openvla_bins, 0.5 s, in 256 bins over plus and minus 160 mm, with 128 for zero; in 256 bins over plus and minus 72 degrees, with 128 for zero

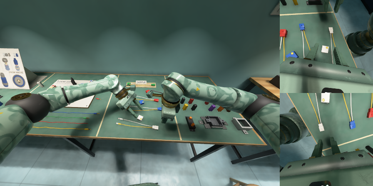R 119 124 464, 0 72 70, 20 -68 70, 26. L -9 106 526, 63 74 25, -47 61 -63, 50. Base. Camera 507, 0 -71 -70

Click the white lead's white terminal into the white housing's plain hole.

128 128 128 128 128 128 61 129 137 135 128 127 127 82 128 128 128
